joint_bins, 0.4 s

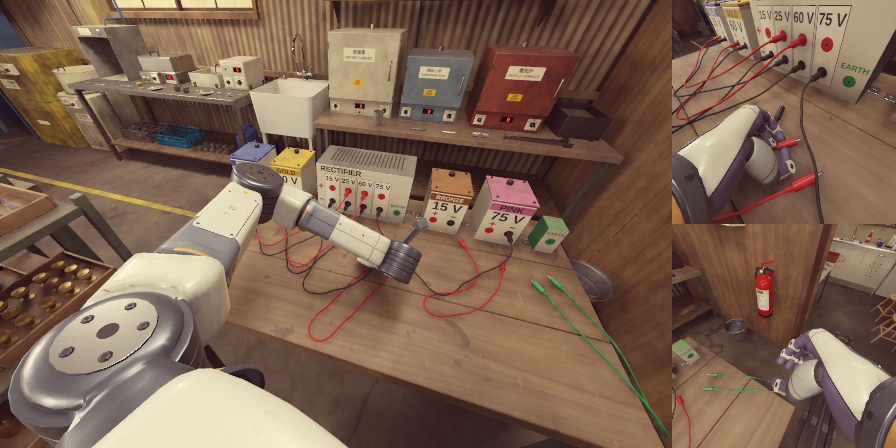R joints 113 66 -88 126 -115 95 -58, 525 -289 302, 42 28 -86, 55 -84 0, 22, tips 15 29 124, 21 65 126, 4 65 125, -12 66 122, -28 68 109. L joints 79 41 -106 108 -145 97 -11, 575 248 -3, 51 -5 -86, -12 -99 -1, 3, tips 18 -33 106, 18 -59 108, 6 -44 74, -10 -40 66, -21 -39 60. Torso joints 664. Base. Head 39 41. Camera 115 52 544, 59 47 -66, 62 -78 0

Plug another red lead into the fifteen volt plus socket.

128 128 128 128 128 128 128 57 128 128 128 128 128 128 128 128 128 128 128 128 128 128 128 128 129 128 129 128 129 129 0 129 118 122 130 137 122 128 128 126 128 128 126 128 128 126 128 128 128 128 128 128
